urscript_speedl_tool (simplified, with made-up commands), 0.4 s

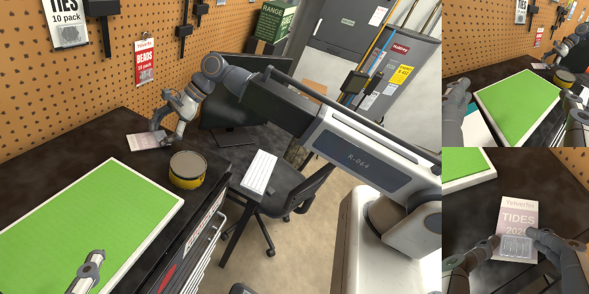R -93 429 519, -52 81 -26, -58 -11 80, 43, tips 0 -31 145, 12 23 144, -12 35 147. L -153 283 80, -30 33 90, 94 -5 33, 126, tips 0 75 145, 12 -74 147, -12 -74 147. Camera 771, 13 64 76, 98 -20 0

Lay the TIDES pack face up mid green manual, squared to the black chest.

right: speedl(in_tool([0.089, -0.024, -0.045, -0.13, -0.02, 0.24]), a=5)
right: rq_move(199)
right: set_thumb([0.000, 0.000, 0.000])
right: set_index([0.000, 0.000, 0.000])
right: set_middle([0.000, 0.000, 0.000])
left: speedl(in_tool([0.000, 0.000, 0.000, 0.00, 0.00, 0.00]), a=5)
left: rq_move(0)
left: set_thumb([0.000, 0.000, 0.000])
left: set_index([0.000, 0.000, 0.000])
left: set_middle([0.000, 0.000, 0.000])
